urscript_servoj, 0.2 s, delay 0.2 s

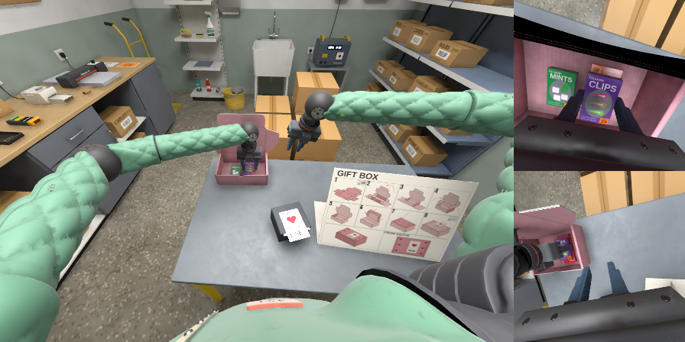R joints 94 69 -101 127 -100 69 -106, 648 -300 210, 22 16 -96, -22 -95 -21, 30. L joints 74 15 -93 91 74 -84 63, 741 -129 42, 0 0 -100, -24 -97 0, 55. Torso joints 720. Base. Head -13 47. Camera 142 -24 678, 66 -16 -74, -23 -97 0
servoj([1.6329, 1.1977, -1.7561, 2.2193, -1.7517, 1.2005, -1.8455]) # right
rq_move(185) # right
servoj([1.2939, 0.2634, -1.6145, 1.5801, 1.2885, -1.4577, 1.0927]) # left
rq_move(129) # left
set_torso([0.720])
set_base([0.000, 0.000, 0.0000])
set_head([-0.2335, 0.8211])

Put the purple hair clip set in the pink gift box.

servoj([1.2893, 0.2613, -1.6188, 1.5760, 1.2853, -1.4538, 1.0924]) # left
rq_move(94) # left
set_base([0.000, 0.000, -0.0001])
